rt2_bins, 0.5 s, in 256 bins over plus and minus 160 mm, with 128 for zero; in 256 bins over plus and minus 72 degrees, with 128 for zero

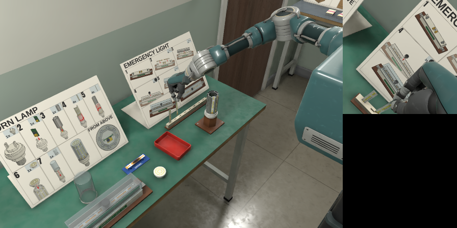R 615 -20 139, 0 1 -100, 97 23 1, 0, tips 15 41 124, 16 53 126, 6 44 70, -10 40 62, -21 39 56. Base. Camera -29 674 874, 53 -54 -66, -72 -70 0

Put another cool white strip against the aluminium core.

0 116 117 152 128 126 191 255 128 128 128 128 128 128 128 128 124 128 129 126 128 129 126 128 128 128
